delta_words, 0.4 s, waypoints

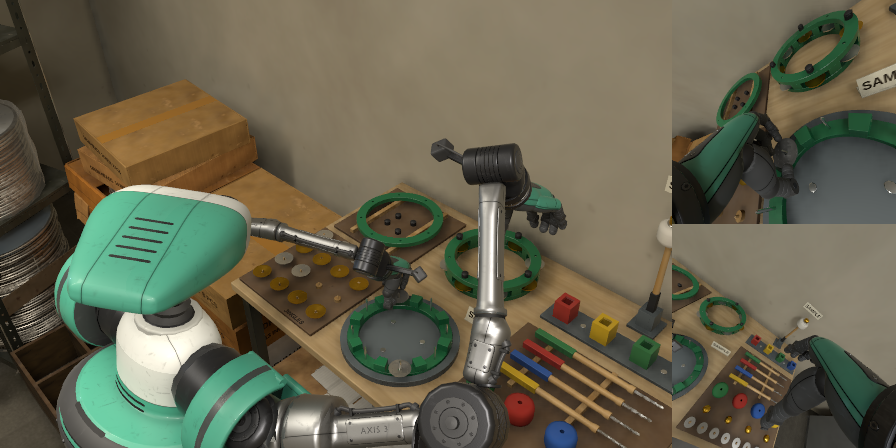R 240 690 856, 0 100 0, 73 0 68, 96, tips 15 -12 123, 21 106 124, 4 106 125, -13 107 122, -28 104 102. L 70 1076 1147, 0 100 1, -46 0 -89, 23, tips 17 -20 106, 16 -73 107, 6 -44 68, -10 -41 61, -21 -40 55. Base. Camera 1107, -4 60 80, 100 6 0

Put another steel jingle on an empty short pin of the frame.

R left 1 tipaway 0 L down 11 near 1 tipaway 0 close 3t500499500i500503499m500500500r500501500l500500500 B500500500
